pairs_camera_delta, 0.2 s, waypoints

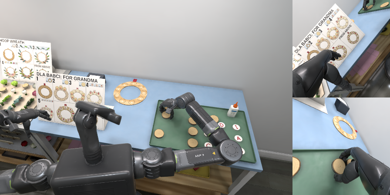R 125 102 1112, 1 70 71, -63 -55 55, 55, tips 15 12 124, 23 83 126, 7 81 125, -10 40 66, -21 39 60. L -530 144 898, 4 68 73, -52 64 -57, 96, tips 15 12 123, 21 -106 124, 4 -106 125, -13 -107 122, -28 -104 102. Base. Camera 880, -1 -70 -71

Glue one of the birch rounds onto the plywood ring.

R: grip=-5 thumb thumb_x=+0 thumb_y=+1 thumb_z=+0 index index_x=+0 index_y=-5 index_z=+0 middle middle_x=-1 middle_y=-2 middle_z=+0 ring ring_x=+0 ring_y=+0 ring_z=+0 little little_x=+0 little_y=+0 little_z=-1 | L: position x=+0 y=+0 z=+0
